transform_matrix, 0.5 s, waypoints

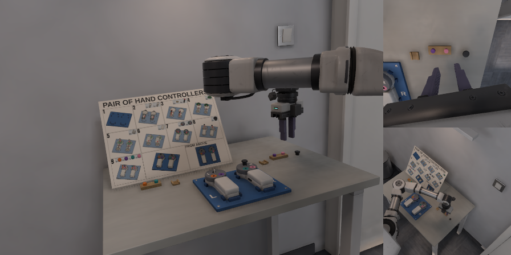R 695 -77 87, 0 0 -100, 24 -97 0, 31. Base. Camera -54 492 361, 93 -28 -23, -31 -95 -9
matrix: 0.972 0.237 -0.003 0.695 0.237 -0.972 -0.001 -0.077 -0.003 0.000 -1.000 0.087; gripper: 0.031
base: 0.000 0.000 0.000

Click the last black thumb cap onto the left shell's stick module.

matrix: 0.973 0.232 -0.001 0.710 0.232 -0.973 -0.001 -0.130 -0.002 0.001 -1.000 0.035
